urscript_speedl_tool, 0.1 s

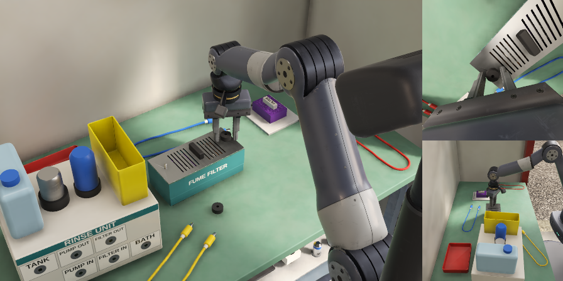R 34 938 1110, 0 100 -1, -99 0 -12, 36. Base. Camera 1037, 0 65 76, 100 0 0

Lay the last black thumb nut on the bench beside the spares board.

speedl(in_tool([0.001, -0.002, 0.006, 0.00, 0.00, 2.09]), a=5)
rq_move(172)
set_base([0.000, 0.000, 0.00])
